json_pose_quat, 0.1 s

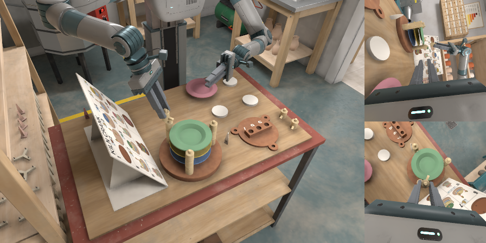R 700 -369 1029, 26 26 -93, 70 -72 0, 26. L 557 -103 967, 41 -91 -5, 2 -5 100, 15. Base. Camera 1323 -612 1640, -64 32 -70, 45 89 -1
{"right": {"position": [0.700, -0.369, 1.029], "rotation": [0.071, -0.911, -0.368, -0.173], "gripper": 0.026}, "left": {"position": [0.557, -0.103, 0.967], "rotation": [0.672, 0.710, 0.150, 0.146], "gripper": 0.015}, "base": [0.000, 0.000, 0.000]}

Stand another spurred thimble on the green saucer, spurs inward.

{"right": {"position": [0.698, -0.366, 1.028], "rotation": [0.070, -0.910, -0.370, -0.174], "gripper": 0.017}}
